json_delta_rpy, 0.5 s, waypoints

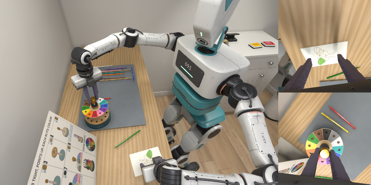R 612 -119 1019, 1 -1 -100, -96 -27 -1, 31. L 448 256 892, -6 -50 -87, 99 -12 0, 76. Base. Camera 622 487 1640, -29 -64 -71, -92 39 2

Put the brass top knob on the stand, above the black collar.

{"right": {"position": {"x": -0.2, "y": 2.1, "z": -10.9}, "rotation": {"roll": 0.1, "pitch": 0.1, "yaw": 0.0}, "grip": 0.16}, "left": {"position": {"x": -0.1, "y": -0.3, "z": 0.3}}}
